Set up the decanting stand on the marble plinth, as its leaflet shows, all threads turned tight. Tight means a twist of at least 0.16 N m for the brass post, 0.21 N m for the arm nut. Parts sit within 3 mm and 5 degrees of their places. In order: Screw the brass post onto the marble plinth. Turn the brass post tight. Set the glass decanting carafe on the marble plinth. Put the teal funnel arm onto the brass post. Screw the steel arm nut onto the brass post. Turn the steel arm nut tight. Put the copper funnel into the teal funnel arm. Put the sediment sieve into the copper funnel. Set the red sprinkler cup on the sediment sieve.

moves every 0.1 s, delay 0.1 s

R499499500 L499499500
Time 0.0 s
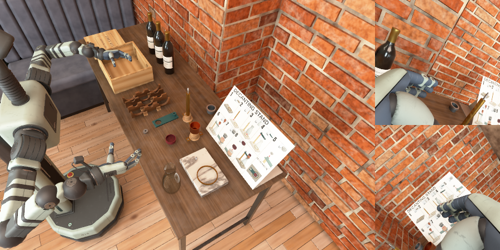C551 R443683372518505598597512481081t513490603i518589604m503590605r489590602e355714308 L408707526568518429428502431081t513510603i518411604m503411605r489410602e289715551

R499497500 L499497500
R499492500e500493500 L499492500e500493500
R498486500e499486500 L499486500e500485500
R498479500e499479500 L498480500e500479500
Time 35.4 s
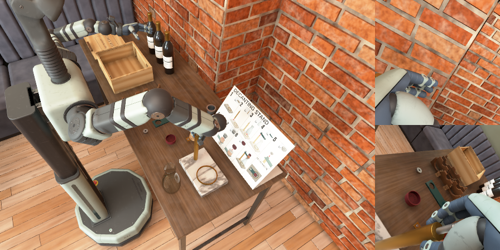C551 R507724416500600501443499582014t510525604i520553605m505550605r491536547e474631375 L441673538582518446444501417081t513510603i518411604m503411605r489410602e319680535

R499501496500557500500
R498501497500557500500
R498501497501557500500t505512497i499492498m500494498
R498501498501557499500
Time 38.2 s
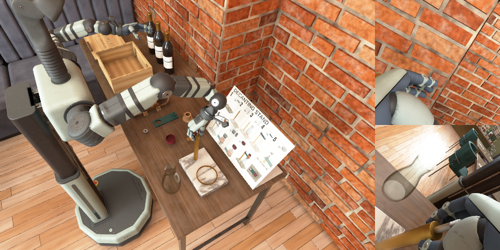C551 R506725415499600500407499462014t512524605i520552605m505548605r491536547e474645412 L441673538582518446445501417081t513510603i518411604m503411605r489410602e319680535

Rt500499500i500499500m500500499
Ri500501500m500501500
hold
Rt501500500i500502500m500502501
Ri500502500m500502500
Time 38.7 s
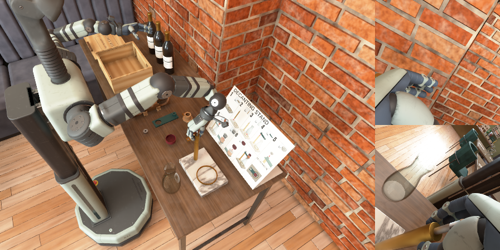C551 R506725415499600500408499462018t512521605i520553605m506549605r491536547e474645412 L441673538582518446444502417081t513510603i518411604m503411605r489410602e319680535

Rt501496500i500505500m500505500
Rt501493499i500508500m500512500r500499504
Rt501493499r500498505
Rt500497499r500498506
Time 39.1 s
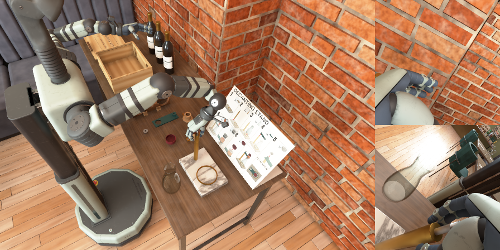C551 R506725414499600500408499462029t513516604i520560605m506557605r491535549e474645412 L441673538582518446444501417081t513510603i518411604m503411605r489410602e319680535

Rt500501500m500503500r500499505
hold
R499500498500496500500
R499499498500489500500
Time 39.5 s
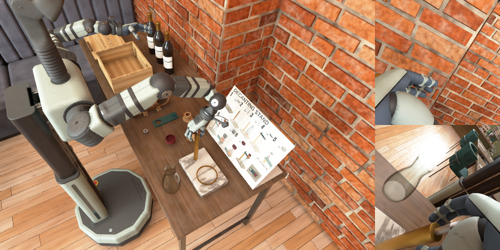C551 R506725414499600500408499461034t513516604i520562605m506562605r491534555e474645412 L441673538582518446444501417081t513510603i518411604m503411605r489410602e319680535

R499499498500475499500
R499499498500458499500
R499499498499447500500
R500499498499444500500
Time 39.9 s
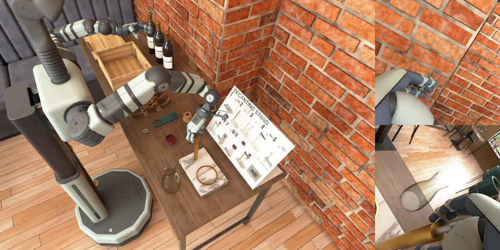C551 R506725414499600501442500418033t513516604i520562605m506562605r491534555e468639417 L441673538582518446444501417081t513510603i518411604m503411605r489410602e319680535

R500499498499444499500
R501499498499444499500
R502499498499444499500
R502499499499444499500e479474499
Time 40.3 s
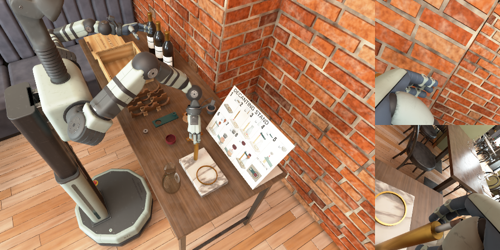C551 R506725414499600500511501401033t513516604i520562605m506562605r491534555e462629417 L441673538582518446444502417081t513510603i518411604m503411605r489410602e319680535

R501499499499445499500
R501499499499444499500
R501500499499444499500
R502500499499444500500
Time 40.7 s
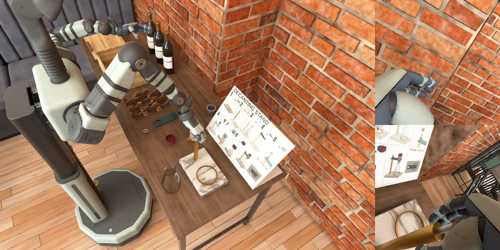C551 R506725415499600500580501440033t513516604i520562605m506562605r491534555e454618414 L441673538582518446444501417081t513510603i518411604m503411605r489410602e319680535

R502500498499447500500
R502500498499451499500
R501500498499454499500e512496450
R500500498499455500500
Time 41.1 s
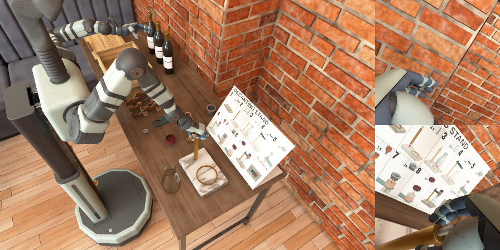C551 R506725415499600500598501519033t513516604i520562605m506562605r491534555e458613393 L441673538582518446444502417081t513510603i518411604m503411605r489410602e319680535

R500500498499455500500
R500501498499452501500
R500501498499448501500
R499501498499444500500
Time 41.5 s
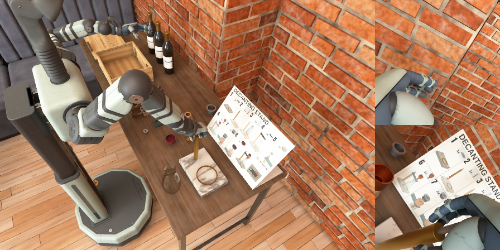C551 R506725416499600500571501571033t513516604i520562605m506562605r491534555e462615377 L441672538582518446444502417081t513510603i518411604m503411605r489410602e319680535

R499501499499443500500
R499500499499443500500
R498500499499443501500
R497500499499444501500
